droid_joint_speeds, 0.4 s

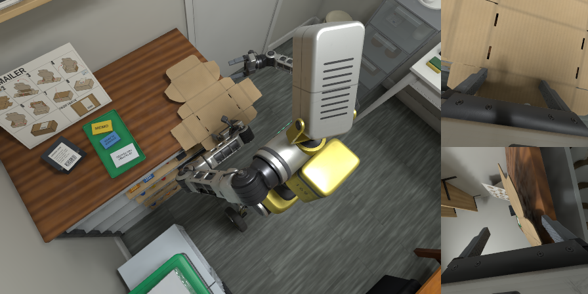R joints 32 43 -43 67 145 -54 -12, 543 -192 933, 41 90 -13, -5 -12 -99, 110. L joints 40 24 -89 122 2 -97 88, 349 33 867, 62 -2 -79, -3 -100 0, 110. Torso joints 473. Base. Camera 26 400 1921, 23 -26 -94, -66 -75 5

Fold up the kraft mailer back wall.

[0.36, -0.52, -0.10, -0.61, -0.28, -0.63, -0.04, 0.00, 0.00, 0.00, 0.00, -0.01, -0.01, 0.01, 0.00, 0.00, 0.002, 0.000, 0.000, 0.000]
